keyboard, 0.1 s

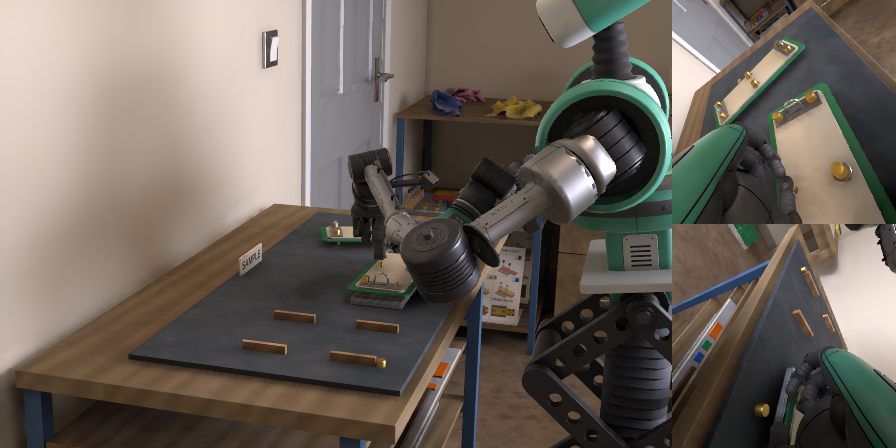R 164 562 1698, -42 88 22, -46 0 -89, 18, tips 17 24 106, 17 70 108, 7 44 74, -10 40 66, -21 39 59. L 88 545 1795, 0 100 0, -12 -1 -99, 6, tips 18 -31 106, 18 -61 108, 6 -45 63, -10 -43 56, -22 -42 50. Base. Camera 600, 0 26 97, 100 -1 0

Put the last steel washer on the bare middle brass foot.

L> a1 f2 s1 x6
